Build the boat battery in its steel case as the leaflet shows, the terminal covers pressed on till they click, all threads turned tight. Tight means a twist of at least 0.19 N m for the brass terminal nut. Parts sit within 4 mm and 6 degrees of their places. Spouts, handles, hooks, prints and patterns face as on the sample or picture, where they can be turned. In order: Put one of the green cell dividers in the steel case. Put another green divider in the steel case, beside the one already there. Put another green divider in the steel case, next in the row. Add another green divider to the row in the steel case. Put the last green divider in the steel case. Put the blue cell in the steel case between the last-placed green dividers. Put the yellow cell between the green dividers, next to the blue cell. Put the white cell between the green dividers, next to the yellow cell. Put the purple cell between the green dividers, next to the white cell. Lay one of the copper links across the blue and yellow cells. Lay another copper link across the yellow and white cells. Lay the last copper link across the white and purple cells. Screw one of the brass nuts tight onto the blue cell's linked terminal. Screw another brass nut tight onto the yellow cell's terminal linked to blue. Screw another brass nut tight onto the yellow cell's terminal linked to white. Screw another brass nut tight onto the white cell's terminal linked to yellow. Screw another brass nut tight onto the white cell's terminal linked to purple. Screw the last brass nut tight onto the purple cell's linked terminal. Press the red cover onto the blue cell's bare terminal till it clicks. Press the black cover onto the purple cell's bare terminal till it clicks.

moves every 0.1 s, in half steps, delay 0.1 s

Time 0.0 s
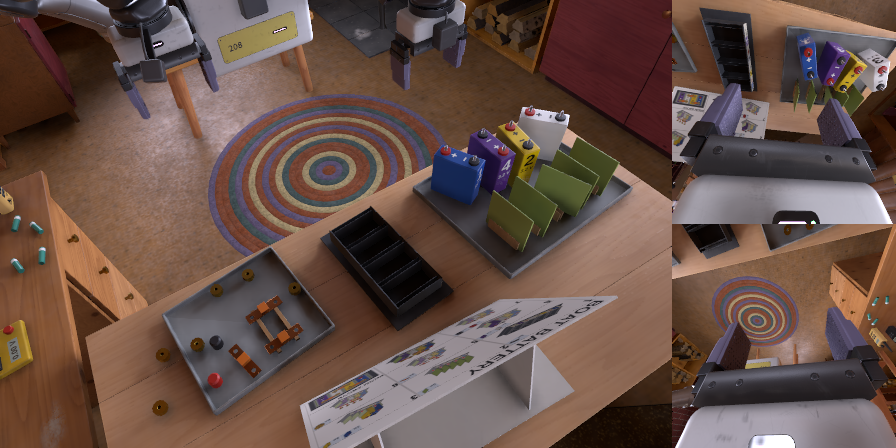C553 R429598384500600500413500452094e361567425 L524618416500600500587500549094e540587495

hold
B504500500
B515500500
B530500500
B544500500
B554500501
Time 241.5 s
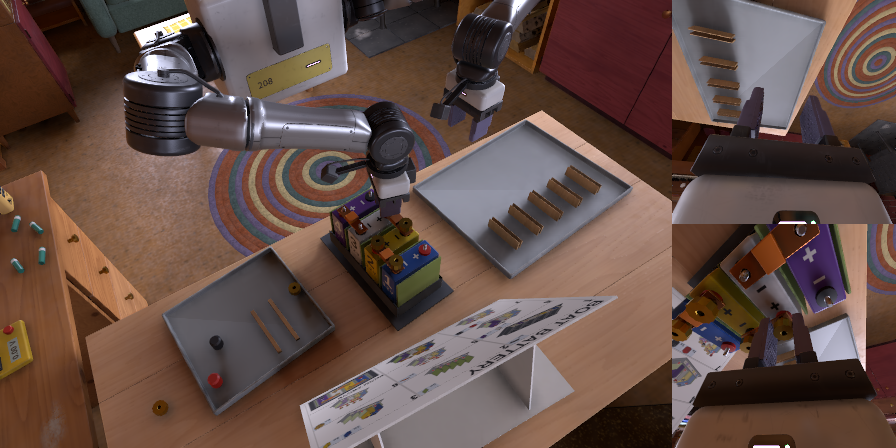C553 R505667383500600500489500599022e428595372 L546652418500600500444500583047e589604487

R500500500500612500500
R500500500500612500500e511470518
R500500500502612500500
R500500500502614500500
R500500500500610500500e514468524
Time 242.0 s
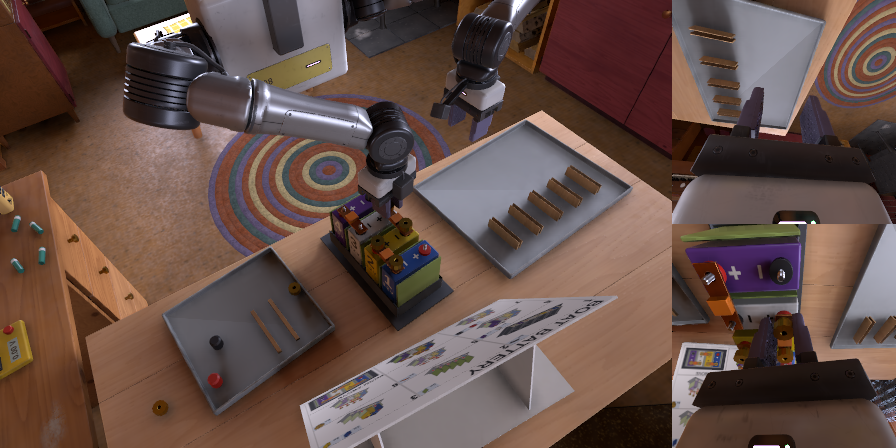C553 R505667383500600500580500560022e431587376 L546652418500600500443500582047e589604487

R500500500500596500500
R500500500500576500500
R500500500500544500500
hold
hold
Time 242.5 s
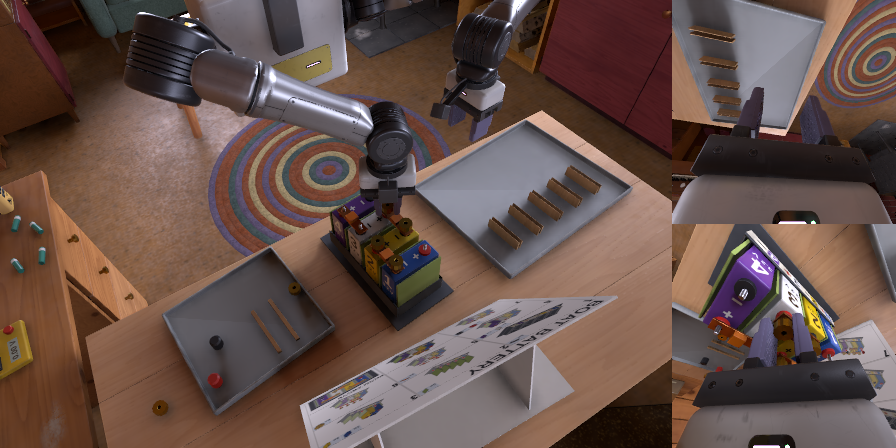C553 R505667383500600500600500497022e434581381 L546652418500600500443500582047e589604487

hold
R500500500500500500510
R500500500500500500508
hold
hold
R500500500500484500500
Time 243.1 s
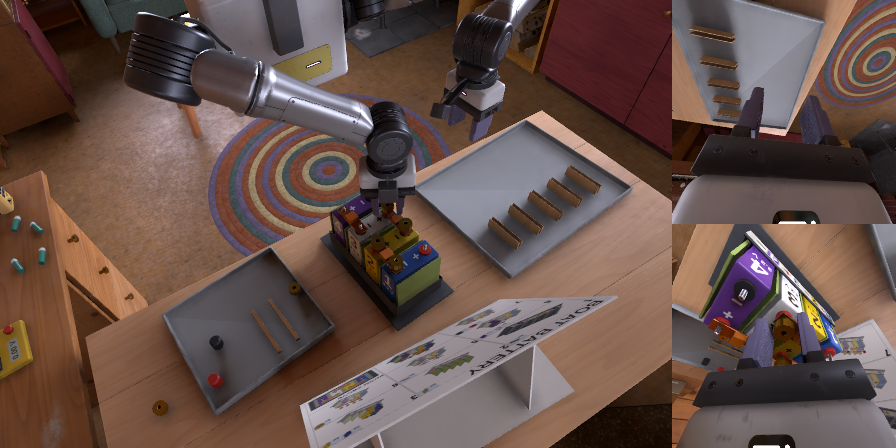C553 R505667383500600500600500497032e434581381 L546652418500600500443500583047e589604487

R500500500500456500500
R500500500500426500500
R500500500500404500500
R500500500500392500500e489528480
R500500500500388500500
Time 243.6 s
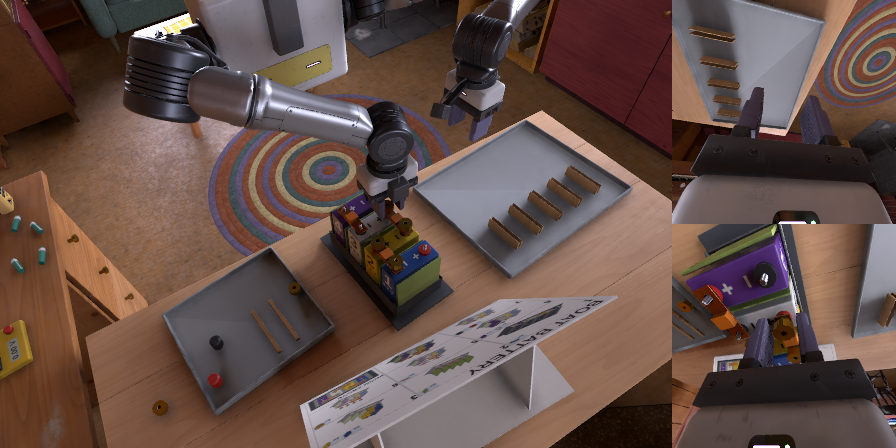C553 R505667383500600500584500554030e431585377 L546652418500600500443500583047e589604487

R500500500500388500500
R500502500500388500500
R500500500500388500500e492524487
R500500500500386500500
R500500500500386500500
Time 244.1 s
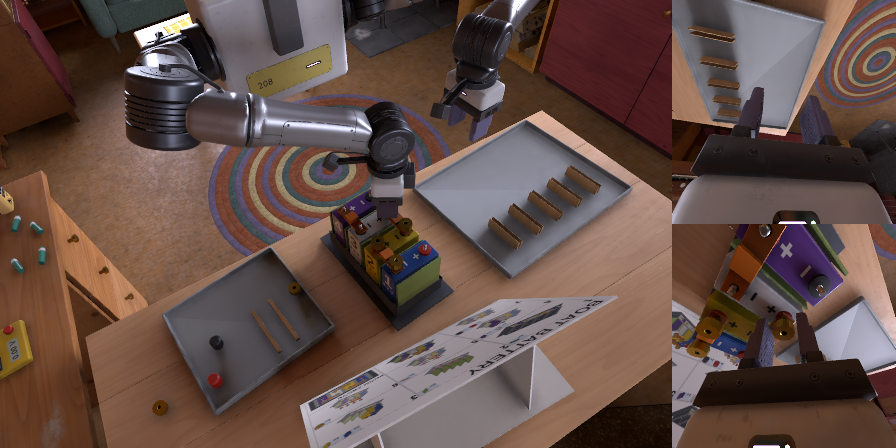C553 R505667383500600500496500600030e429593373 L546652418500600500443500583047e589604487

R500500500500388500500e494524489
R500500500500388500500
R500500500500386500500
R500502500500386500500e495520491
R500500500500388500500
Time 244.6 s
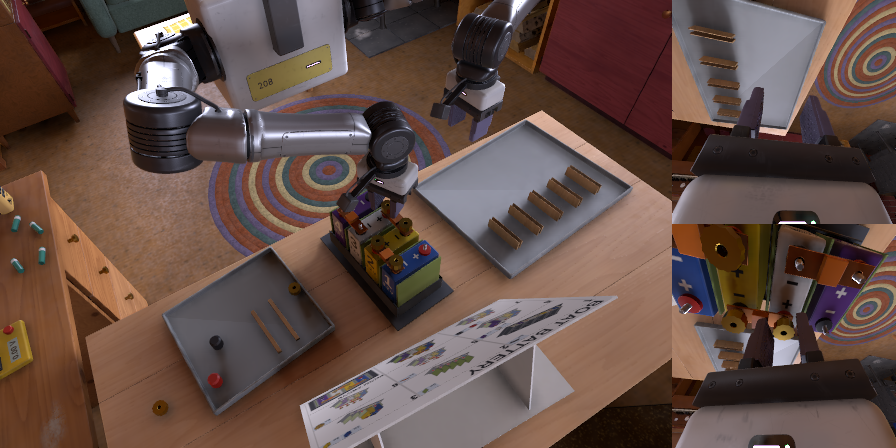C553 R505667383500600500411500546030e427600370 L546652418500600500443500583047e589604487

R500500500500388500500
R500500500500386500500e495520493
R500500500500386500500
R500500500500388500500e499514496
R500500500500388500500
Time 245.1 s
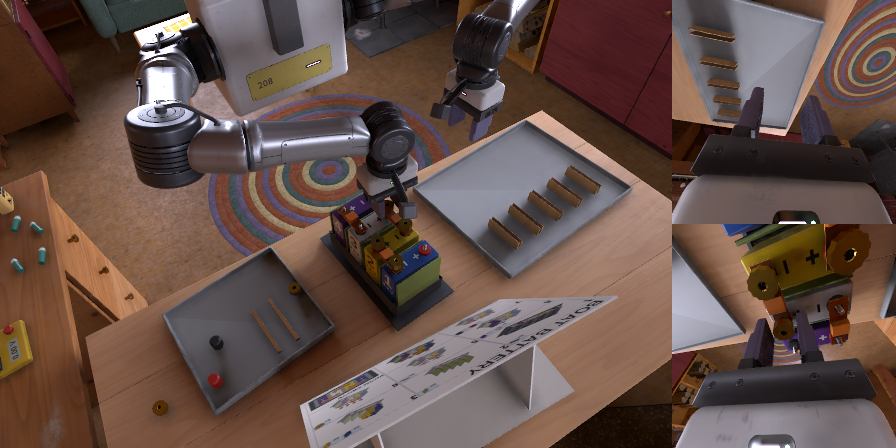C553 R505667383500600500416500446030e426605368 L546652418500600500443500583047e589604487

R500500500500386500500
R500500500500396500500
R500500500500414500500e500510498
R500500500500440500500
R500500500500472500500
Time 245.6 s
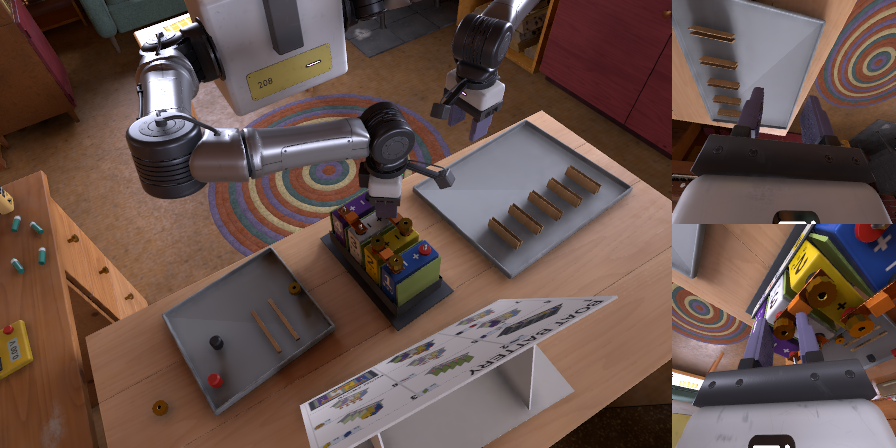C553 R505667383500600500491500400030e426609367 L546652418500600500443500583047e589603487

hold
hold
R500500500500500500470
hold
hold
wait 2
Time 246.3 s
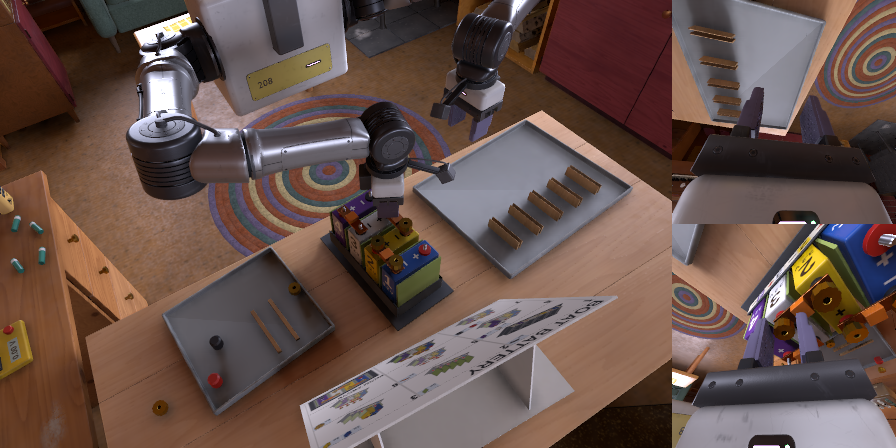C553 R505667383500600500498500400024e426610367 L546652418500600500443500582047e589603487

hold
R500500500500506500500
R500500500500534500500
R500500500500564500500
R500500500500590500500e503484505
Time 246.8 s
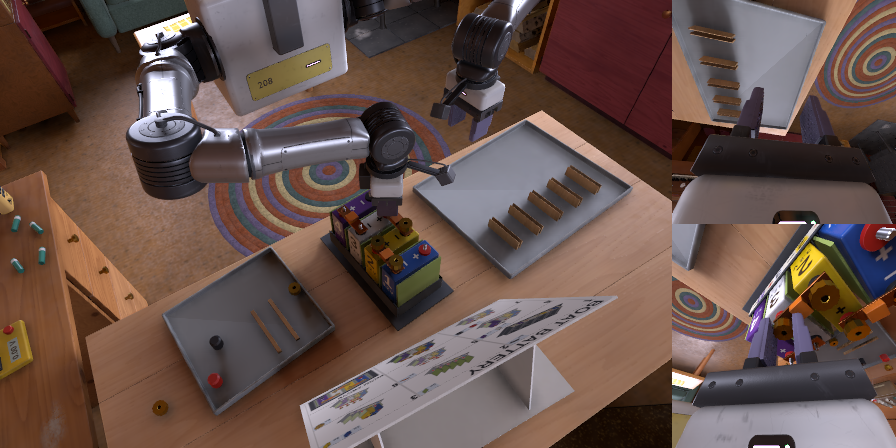C553 R505667383500600500487500401022e426609367 L546652418500600500443500583047e589603487

R500500500500606500500
R500500500500612500500
R500500500500612500500e503484505
R500500500500612500500
R500500500502614500500e505480507
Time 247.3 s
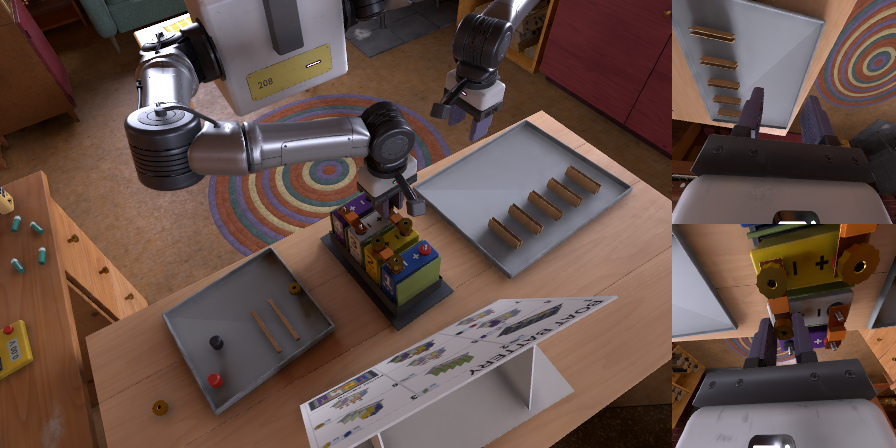C553 R505667383500600500412500452022e426605368 L546652418500600500443500582047e589603487

R500500500502614500500
R500500500500614500500
R500500500500612500500e505478509
R500500500500612500500
R500500500500614500500
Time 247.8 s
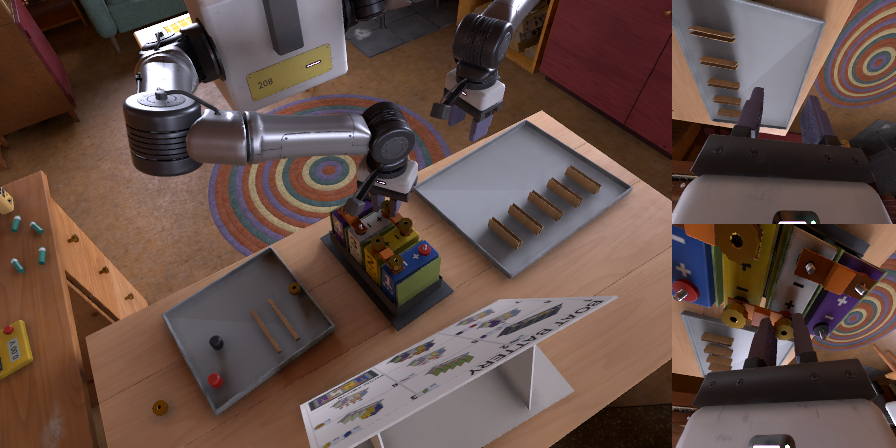C553 R505667383500600500414500552022e427600370 L546652418500600500443500583047e589604487

R500500500500614500500e506474511
R500500500500612500500
R500500500500612500500
R500500500500614500500e508474513
R500500500500614500500
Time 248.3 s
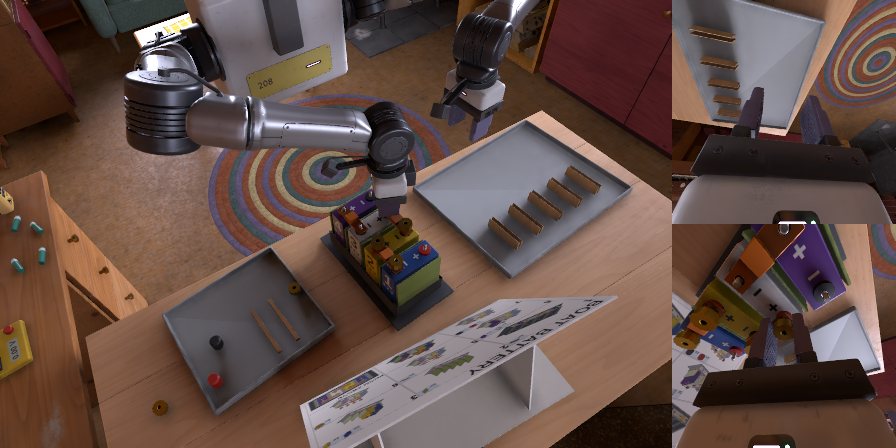C553 R505667383500600500502500600022e429594372 L546652418500600500443500583047e589604487

R500500500500612500500
R500500500500612500500e511468520
R500500500500614500500
R500500500500614500500
R500500500500612500500
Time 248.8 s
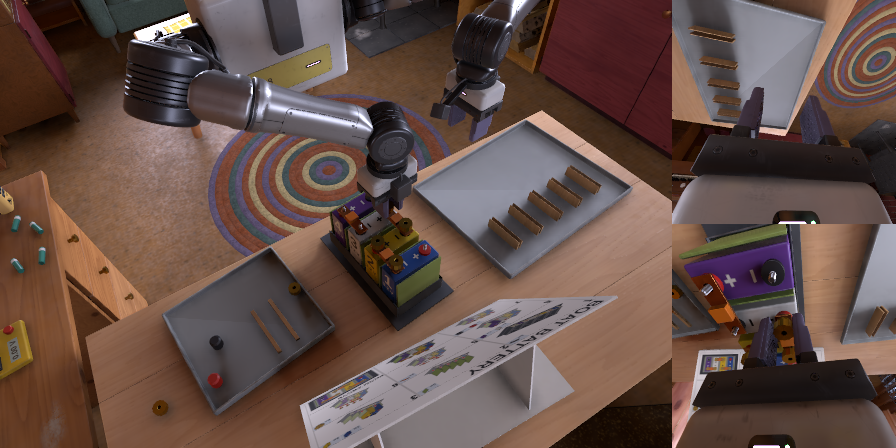C553 R505667383500600500588500548022e432586377 L546652418500600500444500583047e589604487

R500502500500610500500
R500500500500600500500e510482516
R500500500500582500500
R500500500500550500500e504498503
hold
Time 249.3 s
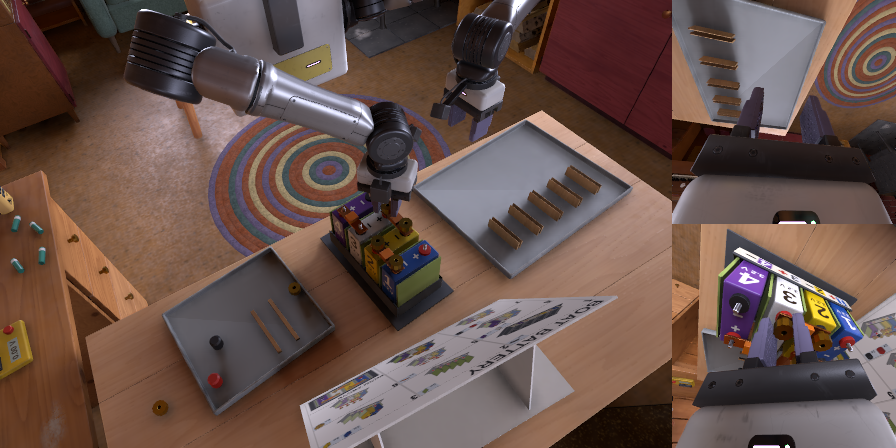C553 R505667383500600500591500459023e434580382 L546652418500600500443500583047e589604487

R500500500500506500500
hold
R500500500500502500510
hold
hold
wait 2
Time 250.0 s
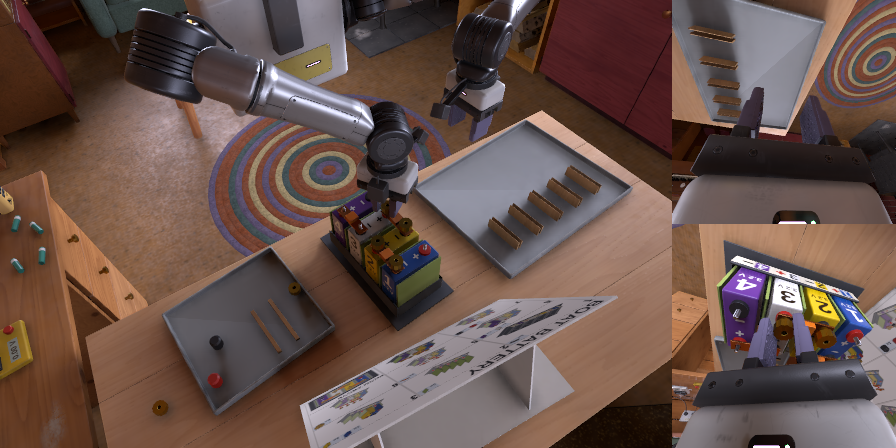C553 R505667383500600500588500452025e434580382 L546652418500600500443500583047e589604487

hold
hold
hold
R493480495500496500500
R480462485500486500500
R457466465500470500500
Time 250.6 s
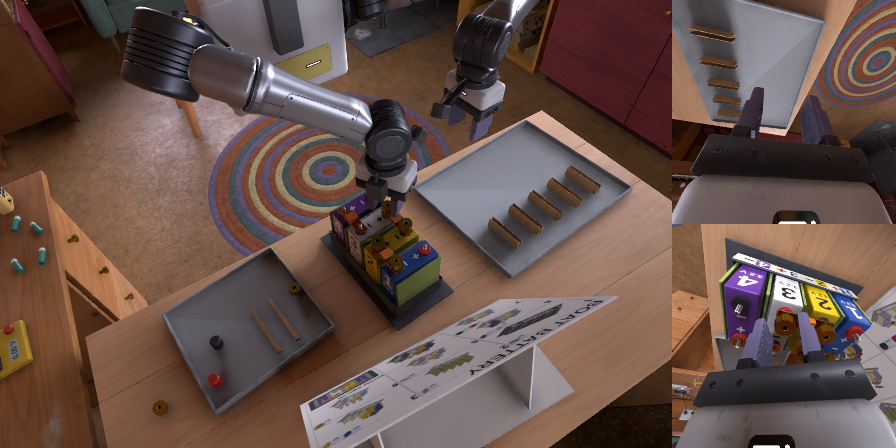C553 R504664383500600500589500454033e433580381 L546652418500600500443500582047e589604487

R435482448500454500500
R419498437500444500500
R411506434500440500500
R411516434500438500500e399548458
R413524432500438500500e403556463
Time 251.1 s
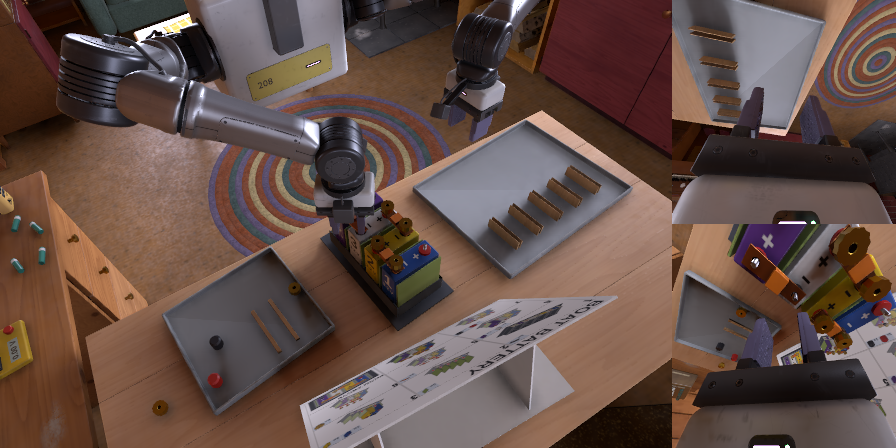C553 R482662366500600500600500504033e407585372 L546652418500600500443500583047e589604487

R413528432500440500500
R413528432500440502500
R413528434500440502500
R413530434500438500500e416556491
R413528432498438500500e420556496
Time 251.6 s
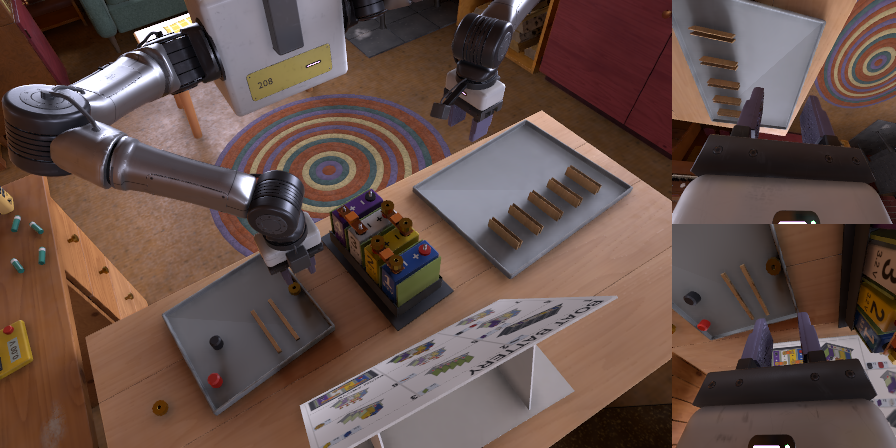C553 R461669350500600500585500552033e388595367 L546652418500600500443500583047e589604487

R413528432498440500500e431546502
R415528432500440500500e440534507
R415528432500440500500e446532508
R413528434500438500500e452530509
R413528434500438500500
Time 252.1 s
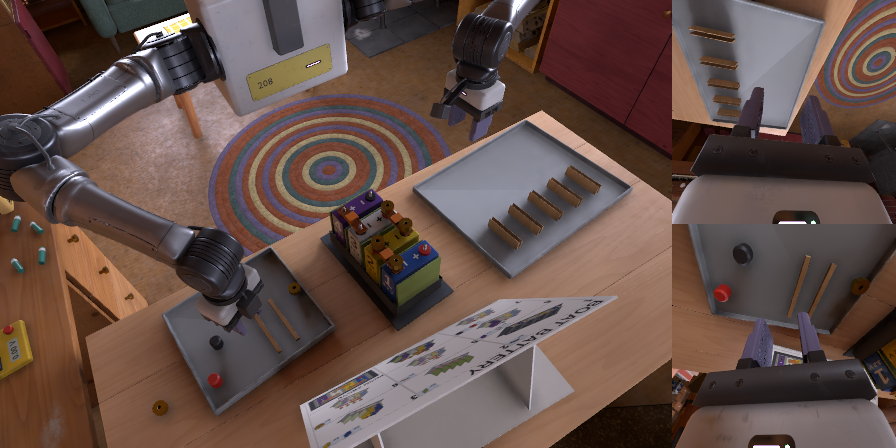C553 R435678330500600500539500592033e367608369 L546652418500600500443500582047e589603487

R413528434498438500500
R415526432498440500500
R415528432498440500500
R415530434500438502500
R420530439500442502500e494520501
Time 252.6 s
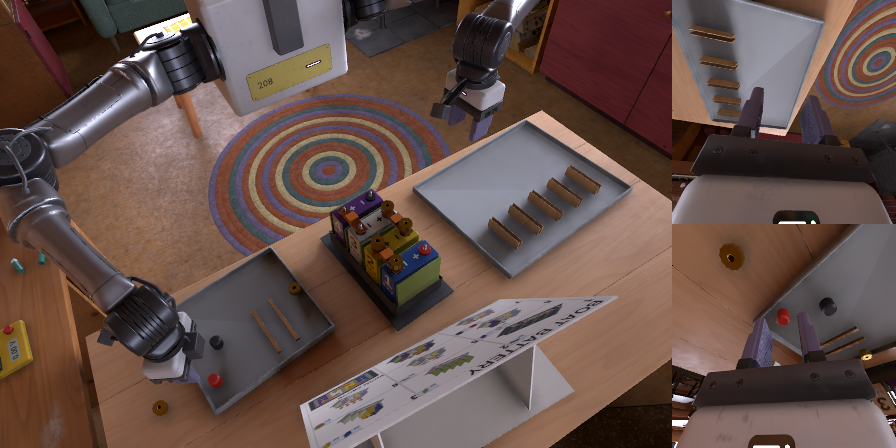C553 R412685312500600500484500599033e360617370 L546652418500600500443500582047e589604487

R432530445498450500500e500518498
R451530460498464500500
R471530477500478500500
R489518490500490500500
hold
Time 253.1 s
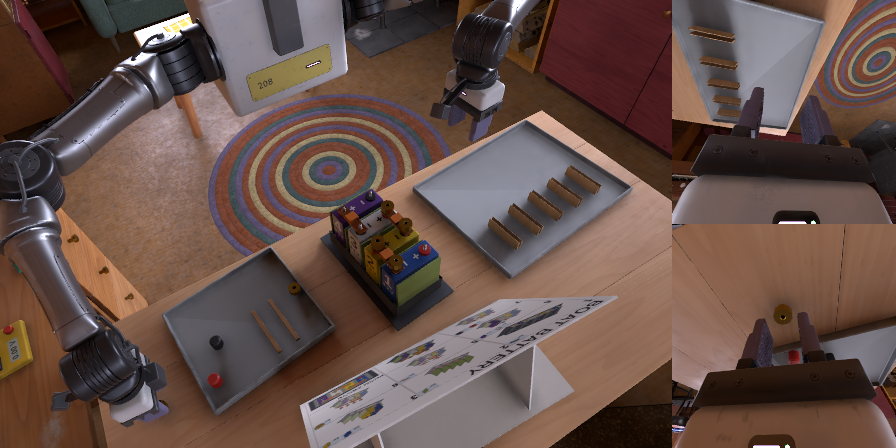C553 R400692303500600501457500590033e360621370 L546652418500600500443500583047e589604487

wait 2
R500500500
hold
R500508500
R502522500
R502530502
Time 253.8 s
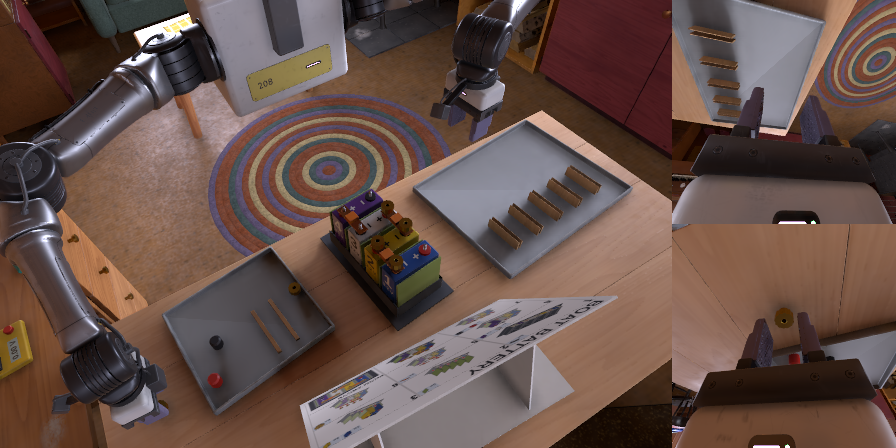C553 R400694303500600500457500590033e360621370 L546652418500600500443500583047e589604487

R500528502
R498518500
hold
hold
R500500500
hold
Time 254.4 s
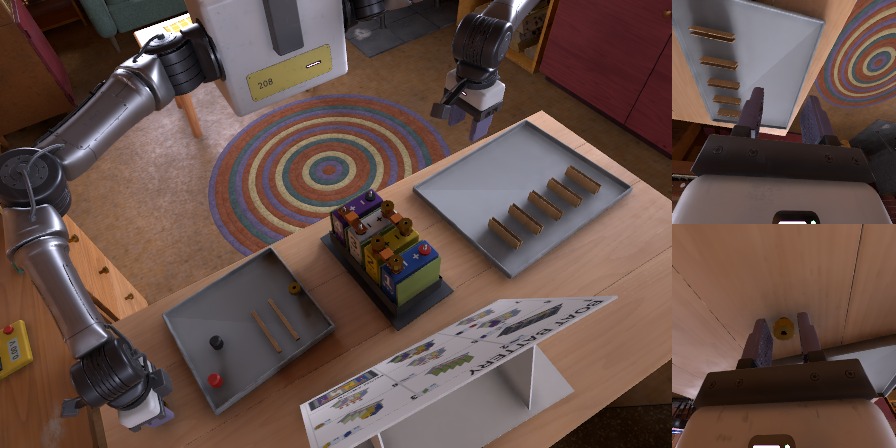C553 R400699303500600500456500590033e361624369 L546652418500600500443500583047e589604487

R500500500500500500467
hold
hold
hold
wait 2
R500486500
